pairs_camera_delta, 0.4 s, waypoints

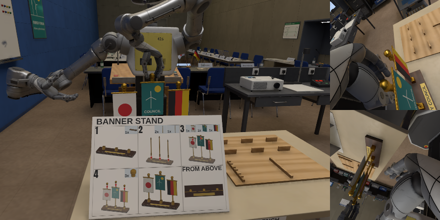R -443 -111 1027, 95 -28 -17, 33 84 44, 104, tips 9 -10 133, 25 112 135, 7 113 135, -11 113 131. L -54 -152 994, -2 95 31, -88 14 -46, 32, tips 15 -26 134, 25 -74 135, 7 -75 136, -11 -75 132. Base. Camera 509, 2 -95 -31

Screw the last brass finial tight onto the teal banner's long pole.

R: position x=+0 y=+0 z=+0 | L: position x=+1 y=-1 z=+1 rotation rx=+0.0 ry=+1.0 rz=+0.3 grip=-8 thumb thumb_x=+1 thumb_y=-4 thumb_z=+0 index index_x=+0 index_y=+3 index_z=+0 middle middle_x=+0 middle_y=+5 middle_z=-1 ring ring_x=+0 ring_y=+6 ring_z=+0 | base forward=+0 left=+0 turn_left=+0.0
